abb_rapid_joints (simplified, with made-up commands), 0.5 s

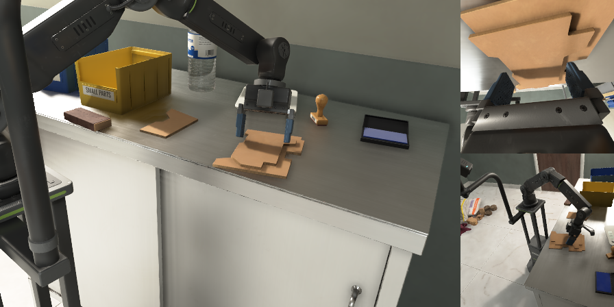R joints 17 52 68 -16 78 -35, 467 -239 35, -35 -18 -92, 41 -91 2, 94. Camera -228 -684 374, 72 55 -43, 63 -78 5
MoveAbsJ [16.5,51.8,68.0,-16.1,77.7,-34.5], v10, fine, tool0;
g_MoveTo 94.0;

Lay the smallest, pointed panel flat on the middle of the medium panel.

MoveAbsJ [9.4,34.1,87.0,-8.5,70.4,-24.8], v300, fine, tool0;
